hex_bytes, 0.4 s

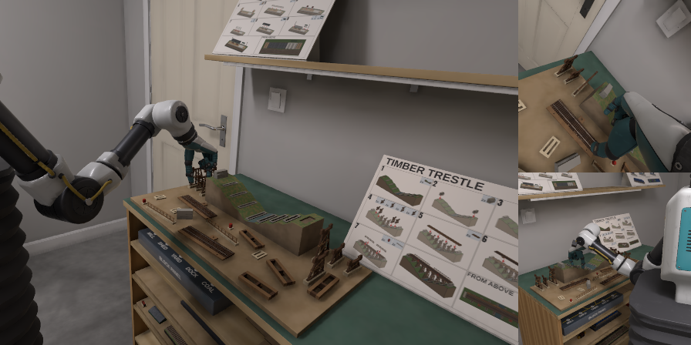R -151 331 893, 9 100 -5, 58 -1 82, 39, tips 15 10 125, 15 84 126, 6 44 74, -10 40 66, -22 39 59. Base. Camera 462, 3 32 95, 100 -9 0

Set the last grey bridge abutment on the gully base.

7E36D289D85886CB8D97B800800800800800800800800800800800800800800800800800800
